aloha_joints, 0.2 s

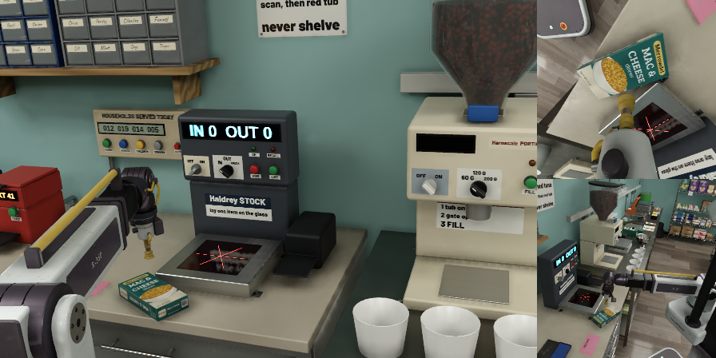R joints -60 91 26 79 -1 -89 51, 347 510 1018, 2 2 -100, -16 99 2, 40. Torso joints 703. Camera 81 -844 1646, 38 87 -32, 91 -42 -6
[-1.046, 1.584, 0.026, 0.079, -0.010, -1.555, 0.890, 1.00, 0.703]

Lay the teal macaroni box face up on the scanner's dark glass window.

[-1.050, 1.578, 0.026, 0.079, -0.002, -1.574, 0.894, 1.00, 0.703]
